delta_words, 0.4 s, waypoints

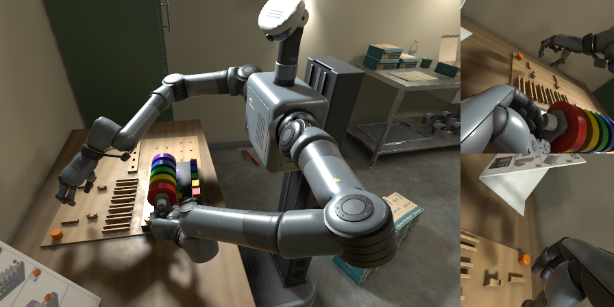R -459 573 596, -33 94 8, -41 -6 -91, 43, tips 17 17 123, 26 76 125, 6 76 124, -13 40 67. L -175 589 551, -8 33 94, 95 -25 17, 24, tips 17 -26 124, 25 -67 124, 6 -67 124, -13 -40 66. Base. Camera 673, 1 56 83, 100 -2 0

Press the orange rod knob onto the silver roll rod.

R left 43 down 39 near 79 tipaway 1 ccw 3 tipleft 6 open 1t500500500i500500500m500500500r500500499 L right 1 down 1 near 1 tipaway 0 open 1t500500500i500500500m500500500r500500500 B500500500
